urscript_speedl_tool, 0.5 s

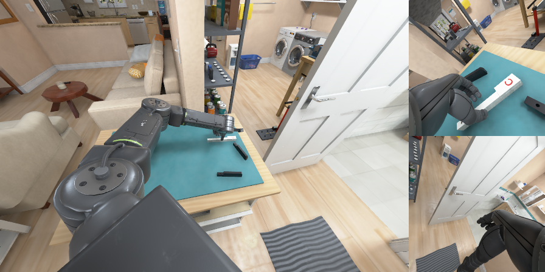R 472 21 119, 0 100 0, 67 0 75, 81, tips 13 -10 103, 18 89 104, 3 90 105, -11 90 102, -24 88 86. L 96 570 543, 0 100 0, 11 0 -99, 25, tips 13 -20 104, 17 -58 105, 4 -58 105, -10 -59 102, -23 -60 92. Base. Head 42 46. Camera 1434, 0 72 69, 100 0 0

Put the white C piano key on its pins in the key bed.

speedl(in_tool([0.000, 0.000, 0.000, 0.00, 0.00, 0.00]), a=5) # right
rq_move(0) # right
set_thumb([0.000, 0.000, 0.000]) # right
set_index([0.000, 0.000, 0.000]) # right
set_middle([0.000, 0.000, 0.000]) # right
set_ring([0.000, 0.000, 0.000]) # right
set_little([0.000, 0.000, 0.000]) # right
speedl(in_tool([-0.001, 0.000, 0.016, 0.00, 0.00, 0.00]), a=5) # left
rq_move(230) # left
set_thumb([0.000, -0.015, 0.000]) # left
set_index([0.000, 0.016, 0.000]) # left
set_middle([0.000, 0.016, 0.000]) # left
set_ring([0.000, 0.018, 0.000]) # left
set_little([0.000, 0.019, 0.000]) # left
set_base([0.000, 0.000, 0.000])
set_head([0.00, 0.00])
